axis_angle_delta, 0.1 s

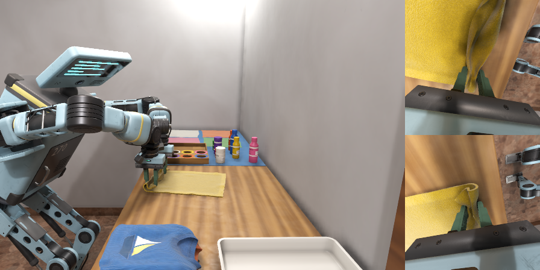R 504 -73 19, 0 5 -100, -100 2 0, 24. L 512 72 18, 0 -5 -100, -100 1 0, 25. Base. Camera 775 -1093 455, -6 97 -22, 100 7 2

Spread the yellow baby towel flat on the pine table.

right position: -0.2 0.0 0.0; gripper: 1.8
left position: -0.1 0.0 0.0; rotation: -0.03 0.96 0.29 0.1; gripper: 1.9
